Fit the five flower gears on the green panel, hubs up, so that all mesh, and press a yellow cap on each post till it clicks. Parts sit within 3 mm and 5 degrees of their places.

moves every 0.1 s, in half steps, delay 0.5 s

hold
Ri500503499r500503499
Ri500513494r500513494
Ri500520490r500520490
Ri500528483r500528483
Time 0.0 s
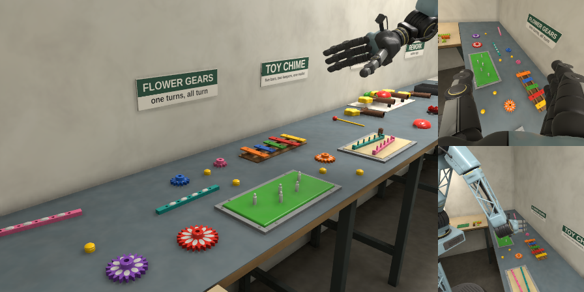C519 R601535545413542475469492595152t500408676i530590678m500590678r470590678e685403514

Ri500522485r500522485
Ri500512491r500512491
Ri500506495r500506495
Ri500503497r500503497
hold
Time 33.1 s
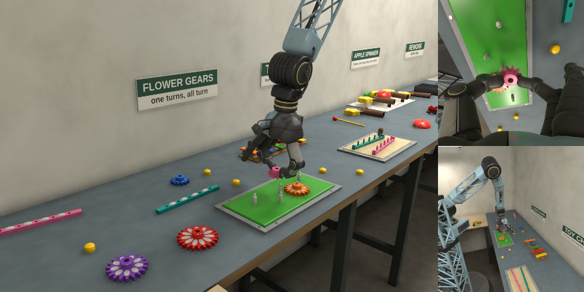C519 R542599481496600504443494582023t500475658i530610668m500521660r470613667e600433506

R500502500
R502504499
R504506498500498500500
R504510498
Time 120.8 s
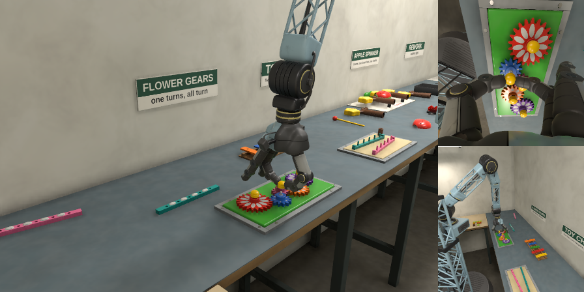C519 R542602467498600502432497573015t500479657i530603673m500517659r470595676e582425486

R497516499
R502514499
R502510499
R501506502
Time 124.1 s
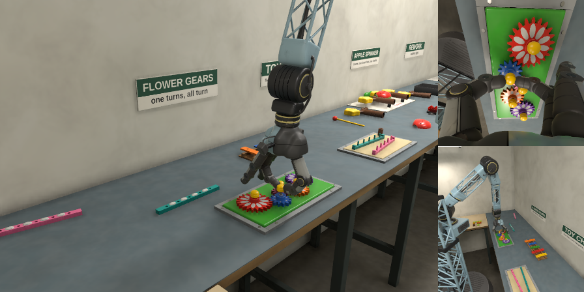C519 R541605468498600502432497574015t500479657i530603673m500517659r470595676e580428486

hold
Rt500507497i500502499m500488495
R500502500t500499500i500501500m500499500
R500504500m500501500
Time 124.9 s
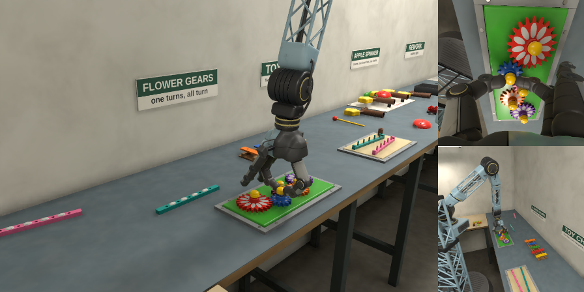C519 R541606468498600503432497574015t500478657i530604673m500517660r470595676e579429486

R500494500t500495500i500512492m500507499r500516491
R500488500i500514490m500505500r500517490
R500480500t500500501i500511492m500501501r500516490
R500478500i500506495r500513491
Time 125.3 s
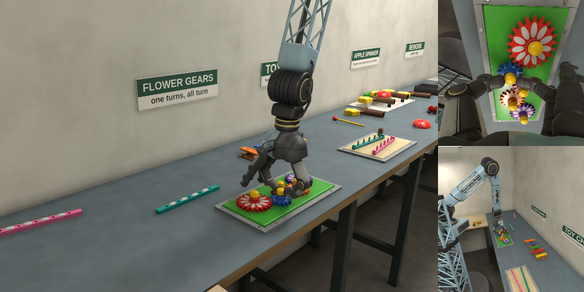C519 R541607468498600503432497574019t500477657i530604673m500519660r470595676e578429486

R501480502r500510493
R500488500t500501500i500505496r500508494
Ri500505496
Ri500505496r500502498
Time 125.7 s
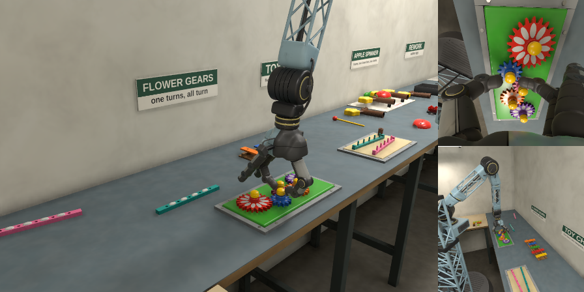C519 R541605468498600503432497573029t500472657i530615666m500525660r470610668e579428486

Rt500502500i500506495m500498500
Rt500505500m500495500
Rm500495500
Rt500504500m500495500
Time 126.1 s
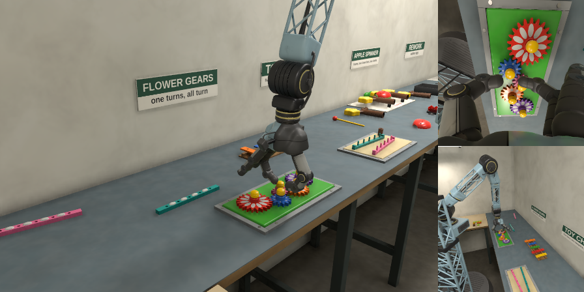C519 R541602468498600503432497574027t500473658i530619662m500524660r470624658e582426486

Rt500503500m500495500
Rt500503500m500495500
Rt500503500m500495500
Rt500504500m500495500
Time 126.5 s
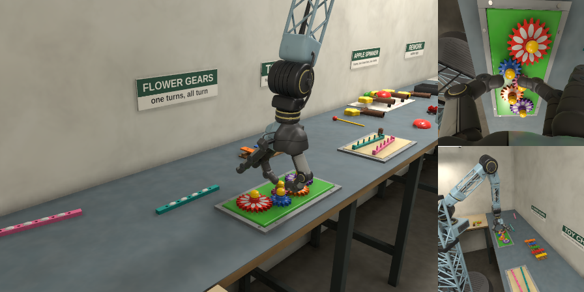C519 R541602468498600503432497574022t500476658i530623659m500521660r470622660e582426486

Rt500504500m500495500
Rt500505500m500495500
Rt500505500m500495500
Rt500505499
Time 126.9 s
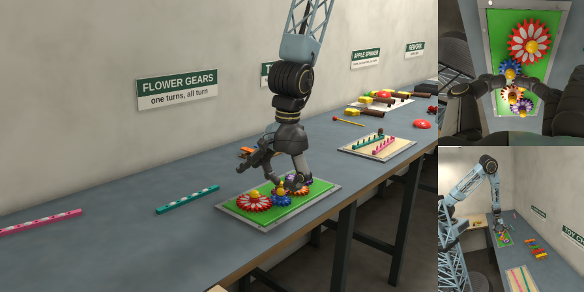C519 R541602468498600503432497574011t500480658i530623659m500515660r470622660e582426486

Rt500505499
R500504500t500505499
R500510500t500501499i500501499m500496498
R500516500t500501498i500498501r500499500
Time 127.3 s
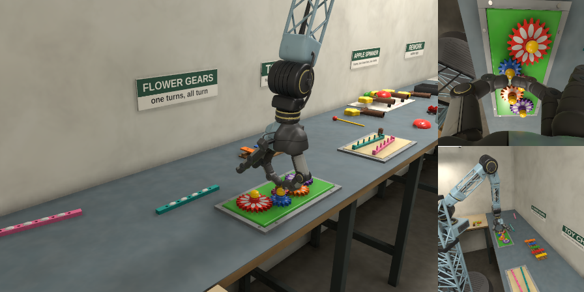C519 R541602468498600503432497574002t500484659i530623659m500510660r470622660e582426486

R500520500i500496503r500498502
R500522500t500503499m500493497r500498502
R500526500t500508497i500499500m500486493r500499501
Rt500512494i500499501m500479488r500497503
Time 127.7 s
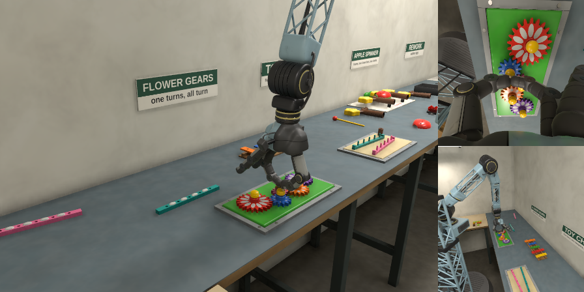C519 R541602468498600503432497574000t500488659i530623659m500508661r470622660e582426486

R500522500t500512495i500498502r500494505
Ri500498502r500493505
Ri500497502r500493505
Ri500497502r500494504
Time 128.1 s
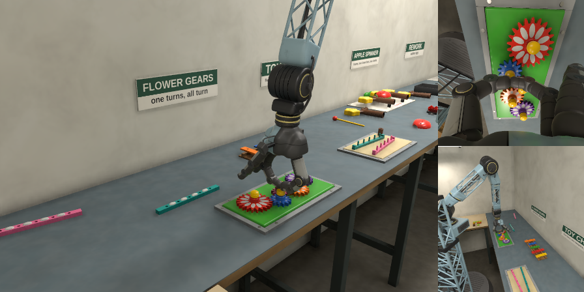C519 R541604468497600503432496574000t500488655i530615665m500506658r470618663e580427486

R500514500t500509497i500500499m500483492r500498501
R498504501t500496501i500509493m500500499r500506495
R500486500t500482504i500510493m500520502r500511492
R500462500t500479503i500518486m500526503r500514490
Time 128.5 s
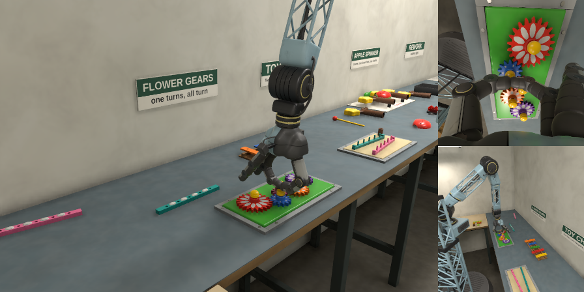C519 R542605468497600503432496573000t500489654i530612668m500507657r470612668e580428486

R502434499t500480503m500524503r500512491
R500412500i500508493
R500408500i500503497
R502416499
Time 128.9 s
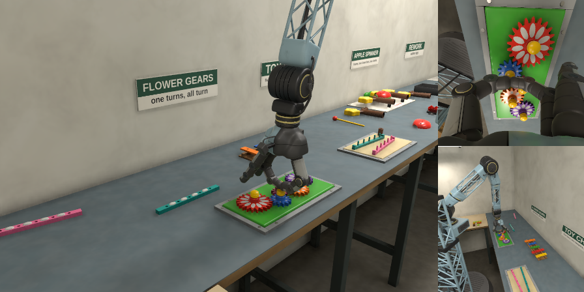C519 R541604468498600502432497574002t500485656i530610669m500510657r470613666e581427486

R504440498502500504500t500498500
R504466500505500513500i500501499
R506486499507500517500
R505496497508500514500e484466432
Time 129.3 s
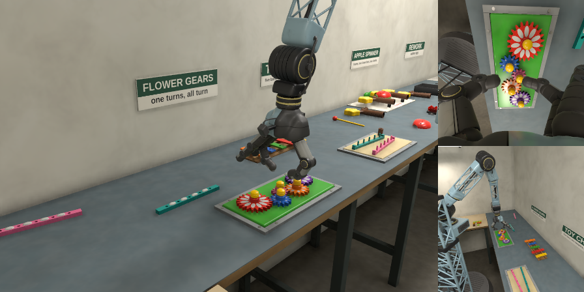C519 R541591468497600503432496574043t500467658i530623658m500533660r470624658e590420486

R502498499507500512500
R501498497506500511500
R504498500505500509500e490488469
R503500501505500509500
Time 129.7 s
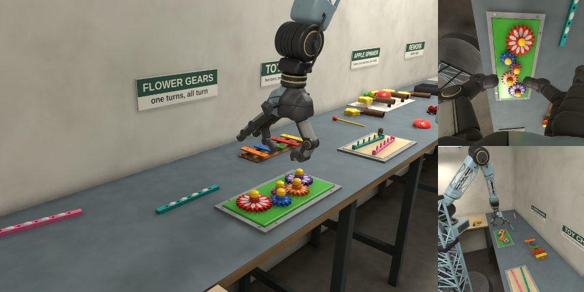C519 R542580468492600505433491573046t500464658i530624657m500534660r470625657e600410482

R502502499505500509500e498498492
R507504496506500511500e507504512
R505502497506500515500e522512545
R504502500508500519500
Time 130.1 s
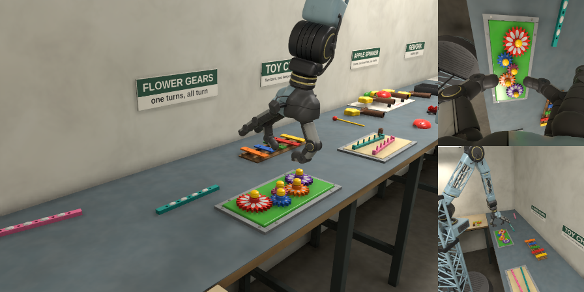C519 R542580467484598509434482573046t500464658i530625657m500534660r470625657e597405469

R500500500508500519500e529524566
R498498496505500513500
hold
hold
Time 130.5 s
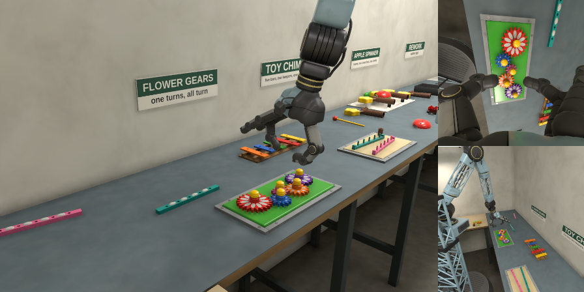C519 R543580467477597513435475572046t500464658i530625657m500534660r470625657e597404468

hold
hold
hold
hold
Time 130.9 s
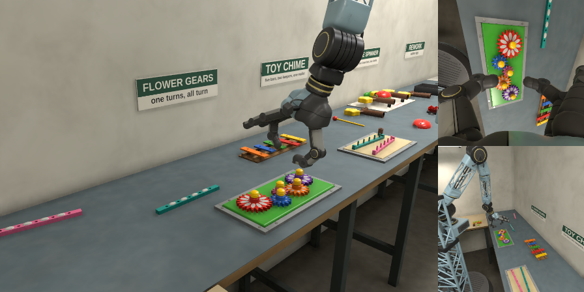C519 R543580467467593517438466571046t500464658i530625657m500534660r470625657e602408479

hold
hold
hold
hold
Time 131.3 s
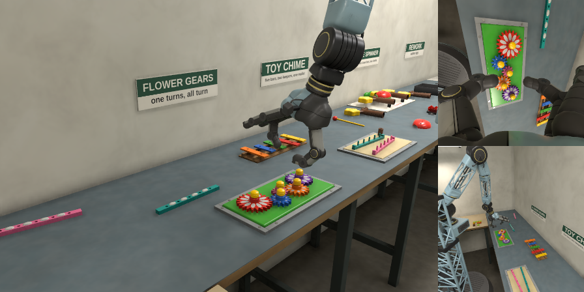C519 R543580467467593516438466571046t500464658i530625657m500534660r470625657e602408479

hold
hold
hold
hold
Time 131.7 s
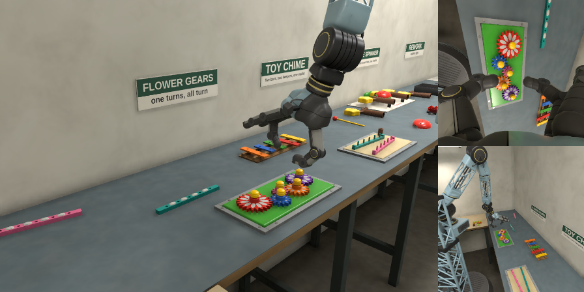C519 R543580467467593516438466571046t500464658i530625657m500534660r470625657e602408479

done
